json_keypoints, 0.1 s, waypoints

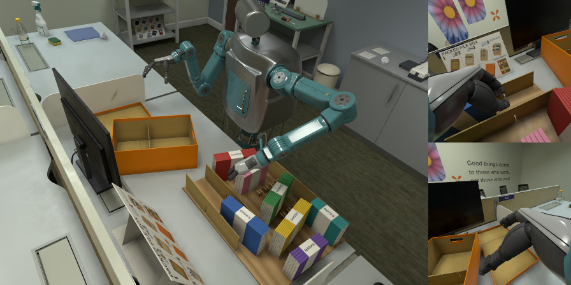R 495 -222 1062, 56 45 -70, 72 -69 12, 96, tips 15 -12 123, 21 106 124, 4 106 125. L 410 430 945, 11 -42 -90, -99 -15 -6, 17, tips 15 -31 124, 21 -63 125, 4 -63 125. Base. Camera 957 1132 1862, -40 -64 -65, -88 48 7
{"right": {"points": [428.3, -276.4, 1146.0, 453.6, -182.1, 1055.3, 536.5, -261.9, 1069.6], "thumb": [15.0, -12.1, 123.1], "index": [21.2, 105.7, 124.2], "middle": [4.1, 106.4, 125.3]}, "left": {"points": [396.0, 480.3, 1052.7, 391.3, 427.3, 943.6, 428.1, 432.8, 945.7], "thumb": [15.4, -30.8, 124.4], "index": [21.3, -62.7, 124.9], "middle": [4.1, -63.4, 125.0]}, "base": [0.0, 0.0, 0.000]}

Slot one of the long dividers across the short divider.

{"right": {"points": [428.8, -275.9, 1145.0, 454.6, -181.5, 1054.5, 537.1, -261.8, 1068.5], "thumb": [15.0, -12.0, 123.1], "index": [21.2, 105.6, 124.3], "middle": [4.0, 106.3, 125.3]}, "left": {"points": [397.1, 480.4, 1053.0, 392.0, 427.8, 943.6, 429.5, 433.5, 945.7], "thumb": [15.4, -30.3, 124.5], "index": [21.3, -63.0, 125.0], "middle": [4.1, -63.6, 125.0]}, "base": [-0.2, 0.2, 0.000]}
